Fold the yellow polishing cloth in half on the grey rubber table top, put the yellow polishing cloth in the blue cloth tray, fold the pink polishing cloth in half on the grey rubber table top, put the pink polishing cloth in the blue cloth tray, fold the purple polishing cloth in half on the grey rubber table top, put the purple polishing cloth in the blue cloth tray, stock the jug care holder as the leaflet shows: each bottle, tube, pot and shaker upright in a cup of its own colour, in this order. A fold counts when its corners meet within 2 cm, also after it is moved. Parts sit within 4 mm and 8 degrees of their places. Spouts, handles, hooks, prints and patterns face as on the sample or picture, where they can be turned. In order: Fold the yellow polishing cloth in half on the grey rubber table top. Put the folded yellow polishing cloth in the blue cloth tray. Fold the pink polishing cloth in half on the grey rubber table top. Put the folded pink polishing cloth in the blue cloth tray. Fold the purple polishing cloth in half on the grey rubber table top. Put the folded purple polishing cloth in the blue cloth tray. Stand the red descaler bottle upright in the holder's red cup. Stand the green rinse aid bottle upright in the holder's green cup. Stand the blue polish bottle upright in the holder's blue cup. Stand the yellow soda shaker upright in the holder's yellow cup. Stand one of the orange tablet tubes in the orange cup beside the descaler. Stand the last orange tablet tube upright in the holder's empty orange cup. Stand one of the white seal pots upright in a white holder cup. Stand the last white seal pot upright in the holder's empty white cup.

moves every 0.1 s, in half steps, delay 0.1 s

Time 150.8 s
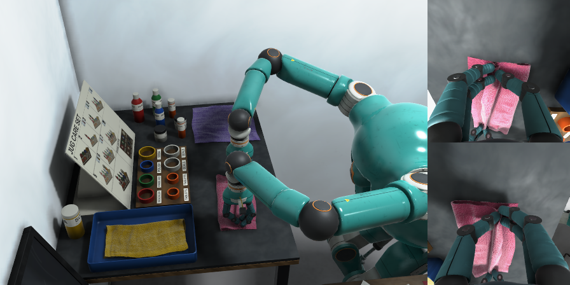C538 R520769552501600500599499510000t500494646i512508648m488509647e550696619 L516770500500600501401500490000t500502644i512485645m488487646e561705440

R500500500
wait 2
Rt500513493i500489495m500490495 L503504500t500493496i500505498m500508497
R503500500t500502497i500499498m500499498 L506504500t500504499i500500499m500501499
R506500500t500488499i500510499m500509499 L508502500t500516501i500495501m500494500
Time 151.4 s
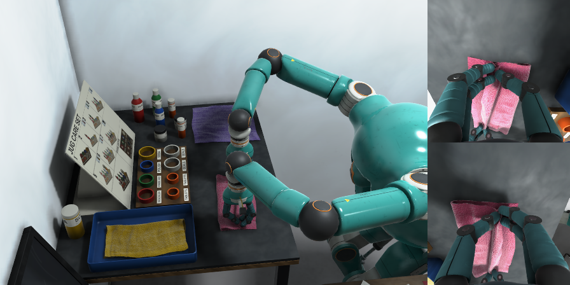C538 R520769552501600500599499510000t500494646i512508648m488509647e550696619 L516770500500600501401500490000t500502644i512485645m488487646e561705440

R506500500t500484499i500514499m500512499 L508502500t500520502i500494501m500491501
R506500500t500484500i500514500m500513500 L508502500t500520502i500494502
R506500500t500491500i500508500m500507500 L508500500t500510501
R507500502t500497500 L508500500t500503500
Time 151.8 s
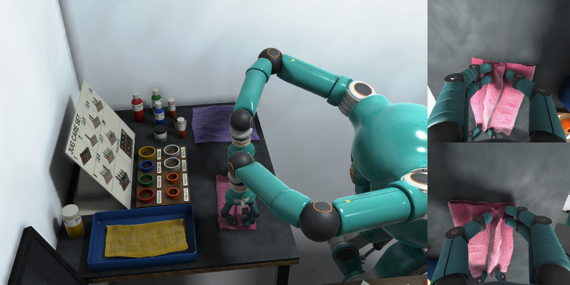C538 R522769552501600500599499510025t500479645i512520646m488520646e550696619 L518770500500600500401501490026t500522646i512480647m488480646e561705439

L507500502i500499500
R504500501 L507500502t500499500
L508500500
R503502500 L508502500
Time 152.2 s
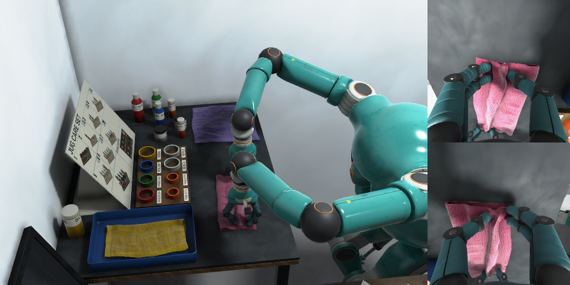C538 R523769552501600500599499510028t500477645i512522646m488522646e550696620 L520770500500600500401500490028t500523646i512478647m488479646e562705438

L506502500
L504502501
R500502500 L503502500
hold
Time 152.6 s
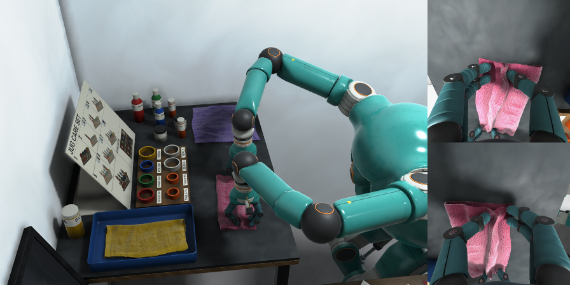C538 R523770552501600500599499510028t500477645i512522646m488522646e551696620 L521770500500600500401500490027t500523646i512478647m488479646e562705438

hold
hold
R500498500 L499494501500500503500
R499494499501500501500 L499488501
R497488500 L497484500500500503500
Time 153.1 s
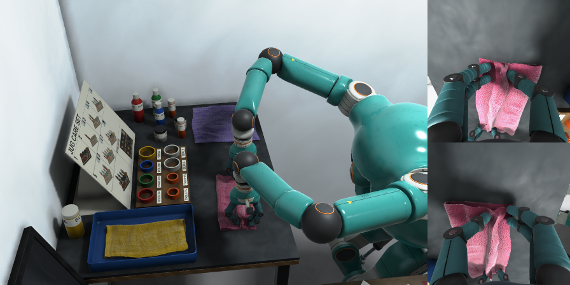C538 R523769552500600500599500510028t500477645i512522646m488522646e550696620 L521769500499600500401499490027t500523646i512478647m488479646e562704437

R497484500 L493484498499500504500
R494484500 L487490498499500504500
R492484500 L483496500500500506500
R489484500 L480500500500500506500
